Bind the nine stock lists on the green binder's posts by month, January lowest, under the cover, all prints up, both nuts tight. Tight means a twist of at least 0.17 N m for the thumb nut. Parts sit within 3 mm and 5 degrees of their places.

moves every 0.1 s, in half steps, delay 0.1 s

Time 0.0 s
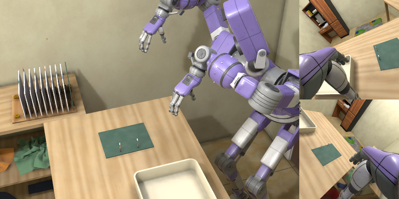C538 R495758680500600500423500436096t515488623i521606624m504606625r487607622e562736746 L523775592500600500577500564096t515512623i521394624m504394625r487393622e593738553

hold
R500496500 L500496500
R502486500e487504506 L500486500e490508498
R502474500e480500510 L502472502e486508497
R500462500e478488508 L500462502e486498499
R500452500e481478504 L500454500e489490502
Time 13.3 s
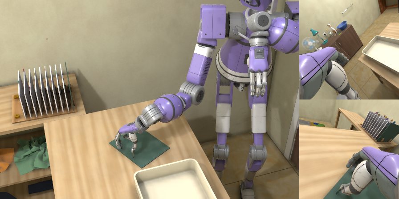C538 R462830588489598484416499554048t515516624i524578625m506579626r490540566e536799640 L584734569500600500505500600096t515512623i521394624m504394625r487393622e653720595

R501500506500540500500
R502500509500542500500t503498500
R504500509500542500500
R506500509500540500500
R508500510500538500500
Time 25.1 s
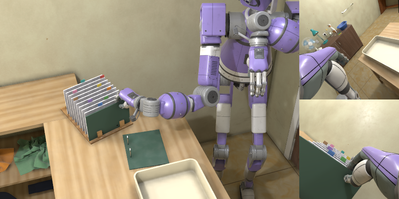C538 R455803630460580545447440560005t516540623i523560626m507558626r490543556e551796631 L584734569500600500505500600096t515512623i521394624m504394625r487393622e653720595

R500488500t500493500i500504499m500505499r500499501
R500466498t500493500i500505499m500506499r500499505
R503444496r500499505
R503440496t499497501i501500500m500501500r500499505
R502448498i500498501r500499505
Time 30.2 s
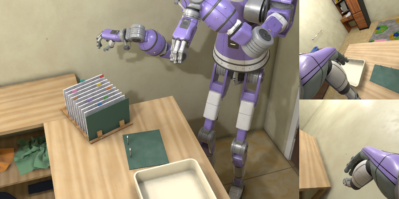C538 R431776706454586523415450517013t515533624i523561625m507561625r490540566e523794724 L520721606499600500548500588096t515512623i521394624m504394625r487393622e593713606

R498514477507436487500
R499512475509436487500
R497512475510434488500
R497512475510436488500
R497512475512436490500
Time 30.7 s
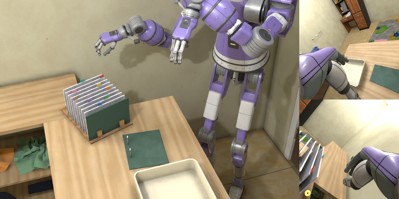C538 R431780699456590504417461461013t515533624i523561625m507561625r490540567e519789745 L520722606499600500548500588096t515512623i521394624m504394625r487393622e593713606

R497512475514434492500
R495512475516434493500
R495510475515436495500
R495508475515436497500
R496508477516436499500e452450526
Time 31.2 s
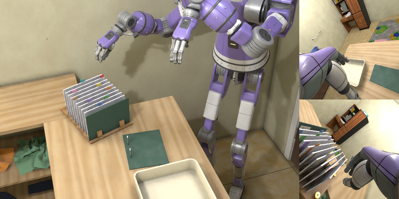C538 R431783691462592493453474416013t515533624i523561625m507561625r490540567e509775760 L520722606499600500548500588096t515512623i521394624m504394625r487393622e593713606

R497508475516434503500
R497508475515436505500
R496506477515438507500
R498506477515434509500
R498508479515436509500
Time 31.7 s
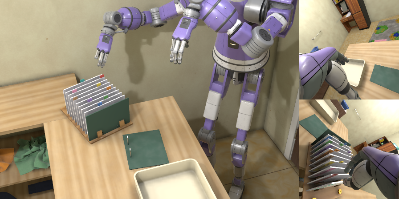C538 R430785684463592485510488401013t515533624i523561625m507561625r490540567e496763761 L520722606499600500548500588096t515512623i521394624m504394625r487393622e593713606

R499512482514436511500
R499516485510440512500
R500516492506452511500
R499514496504466509500
R500508498503480505500
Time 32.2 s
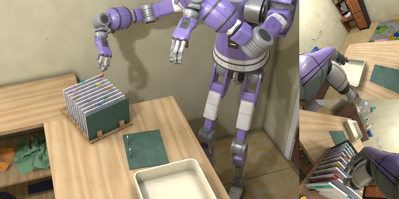C538 R430788681464590475555499417013t515533624i523561625m507561625r490540567e487756756 L520722606500600500548500588096t515512623i521394624m504394625r487393622e593713606

hold
hold
R500520500
R500538500
R500548500
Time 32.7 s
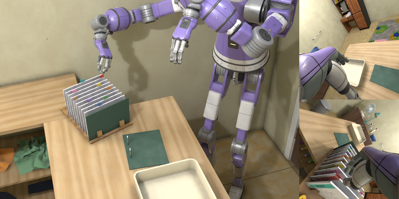C538 R430793681465590475558500419013t515533624i523561625m507561625r490540567e487757755 L520722606500600500548500588096t515512623i521394624m504394625r487393622e593713606

R500540498
R500524500
R502508500
hold
R500500500t500502500i500498500m500498500
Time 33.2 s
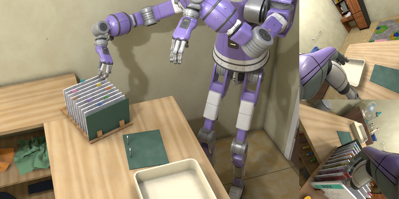C538 R430798681465590474558500419013t515533624i523561625m507561625r490540567e488760754 L520722606500600500548500588096t515512623i521394624m504394625r487393622e593713606

Rt500504500i500495500m500496500
hold
Rt500504500i500495500m500496500
Rt500503500i500495500m500496500
Rt500503500i500495500m500496500
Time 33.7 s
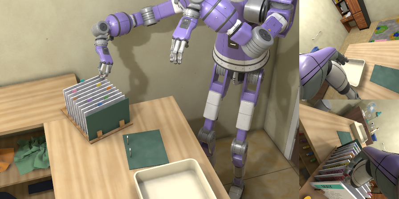C538 R430798681465590474558500419003t515537624i524555626m507556625r490540567e488759754 L520722606500600500548500588096t515512623i521394624m504394625r487393622e593713606

Rt500504500i500498500m500495500
Rt500502499i500498499m499500500
Rt500506498i499496498m499499499r500500498
Rt501510496i498493497m499497497r500500497
R500500500t501512496
R506492503m500496498r500500497
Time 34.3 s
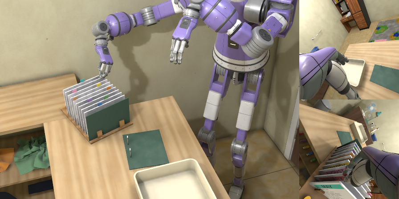C538 R430798681465590474558500419000t515539624i523552625m506552624r490540564e488759754 L520722606500600500548500588096t515512623i521394624m504394625r487393622e593713606

R513484509r500500497
R529486520
R543494531i499494498r500500497
R549500534
R541504530t500508497i499495498m500498499
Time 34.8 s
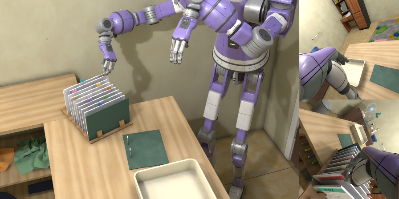C538 R437796685464590474558500419000t516540624i523552625m506552624r490540560e495762761 L520722606500600500548500588096t515512623i521394624m504394625r487393622e593713606

R525508519t500503499i499498499m500499500r500500501
R511510508t500499500i500501500m500501500
R502508500t500499500i500502500m500502500
R500504500t500498500i500502500m500503500r500500501
R500500500t500498500i500503500m500503500
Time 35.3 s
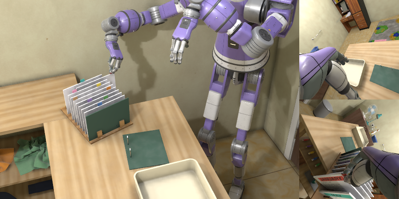C538 R442797689464590474558500419000t515538624i523554625m506553624r490540561e498764763 L520722606500600500548500588096t515512623i521394624m504394625r487393622e593713606

R500494500t500494500i500507500m500506500r500500501
R500482500t500493500i500509500m500509501r500500503
R498472498500500502500t500493500r500500504
R491478492494500509500m500505501
R484490487489500514500r500500502
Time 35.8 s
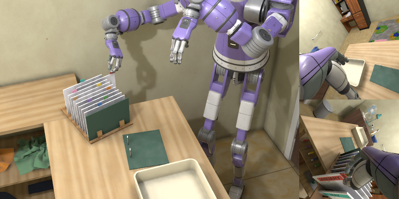C538 R441793688463589474558500419017t515531624i523563625m506563625r490540564e498763764 L520722606500600500548500588096t515512623i521394624m504394625r487393622e593713606

R479500484488500518500
R481502484488500518500r500500501
R488500490492500511500
hold
hold
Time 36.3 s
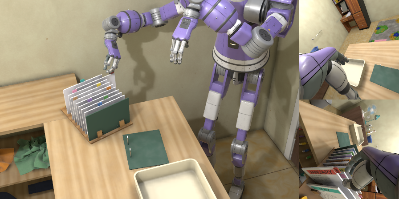C538 R437793685453581466558500419019t515530624i523564625m506564625r490540566e499766762 L520722606500600500548500588096t515512623i521394624m504394625r487393622e593713606

hold
Re505510493
Re508526479
Re512536468
R500502500e511536465
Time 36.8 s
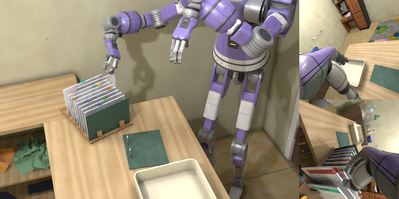C538 R437793685453581466558500419019t515530624i523564625m506564625r490540566e501771758 L520722606500600500548500588096t515512623i521394624m504394625r487393622e593713606

Re507522475
hold
hold
hold
hold
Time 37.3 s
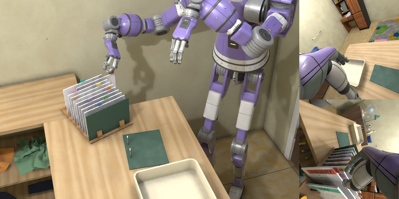C538 R437793685453581466558500419019t515530624i523564625m506564625r490540566e502773755 L520722606500600500548500588096t515512623i521394624m504394625r487393622e593713606

hold
R500502500492500511500t500502500i500498500m500497500
R500504500486500522500i500499500m500499500
R500512502483500523500t500509498i500496499m500496499r500500498
R498522500486500520500t499500500i500501500m500501500r500499500
R498536500492500511500t500506499i500497499m500497499r500500499
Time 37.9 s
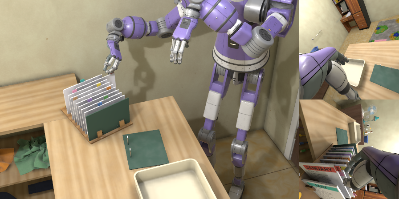C538 R436795685442570458558500419011t515535623i523561625m506561624r490540565e509779755 L520722606499600500548500588096t515512623i521394624m504394625r487393622e593713606

R500546500t500497502i500500501m500500501r500500501
R500548500t500503500i500499500m500498500
R500544500t501510497i499495499m500494498r500501498
R500524500t500498500i500501500m500501500r500500501
R500510500i500501501r500500501
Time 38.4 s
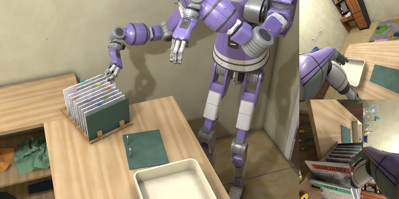C538 R436805685441568457558500419004t516540622i523558624m506558624r490541565e513782753 L520722606500600500548500588096t515512623i521394624m504394625r487393622e593713606

Rt499492502i501503501m500504502
Rt500499501i501499500m500499501
Rt500504500i500495500m500496500
Rt500505500i500495500m500495500
Rt500505500i500495500m500495500
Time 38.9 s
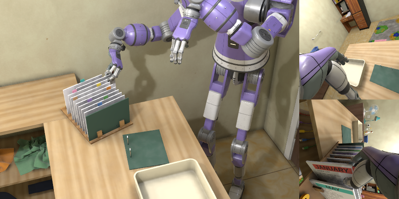C538 R436806684441568457558500419007t515536624i524557626m506558625r490540566e513782753 L520722606500600500548500588096t515512623i521394624m504394625r487393622e593713606

Rt500504500i500494500m500495500
Rt500504500i500494500m500495500
Rt500503499i499498499m500498499
Rt501513495i498495497m500496497r500500498
Rt502521491i497492495m499492495r500500497
